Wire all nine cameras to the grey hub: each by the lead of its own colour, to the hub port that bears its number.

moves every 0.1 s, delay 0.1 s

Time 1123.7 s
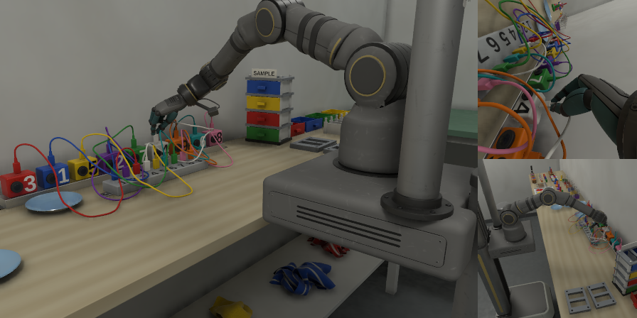C515 R446557532457586528423482439000t509537604i514548606m505538553e523487477

hold
R502507503
hold
hold
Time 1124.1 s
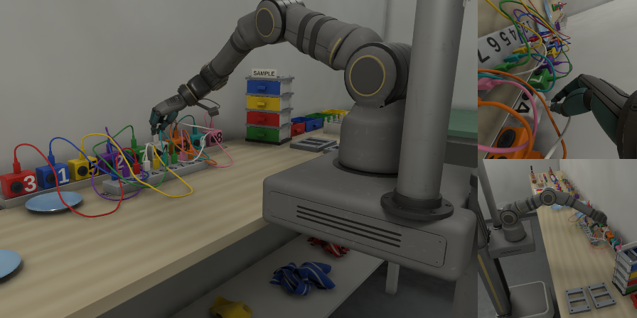C515 R446557532457586528423482439000t509537604i514548606m505538553e523487478

R502506502
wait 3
R501503501t505516493i503480491
R501501501500500500500t504505497i501490495m500499504
R501500501t503492500i499502499m500498505
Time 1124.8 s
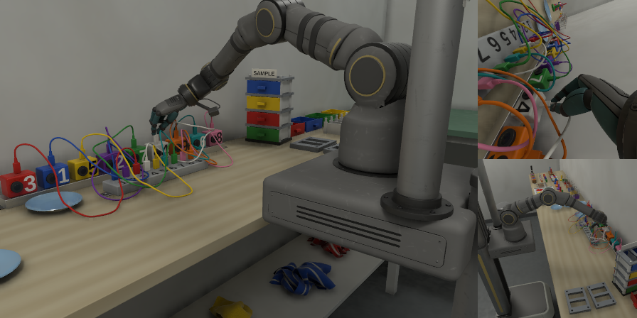C515 R446557532457586528423482439000t509537604i514548606m505538553e523487478

R502499500t503488501i499506500m500499505
R504495499t503487501i499506500
R505490496500499499500t502491501i500505500m500500502
R508480491501498499500t501497500i500502500m500500502
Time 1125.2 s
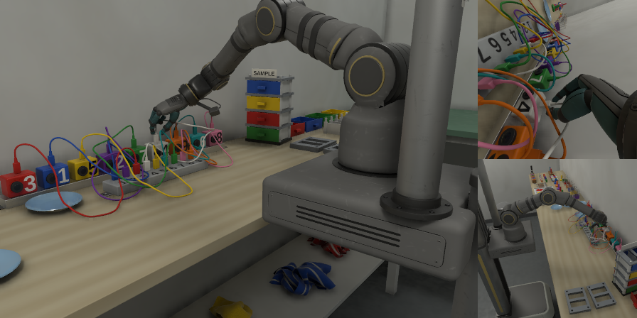C515 R447556532457586528423482439008t513525604i513554605m505536559e523486478

R512472484502496498500m500500502
R518469475504494497500t500501500i500499500m500500502
R522470467505493496500m500500502
R525477459505492495500
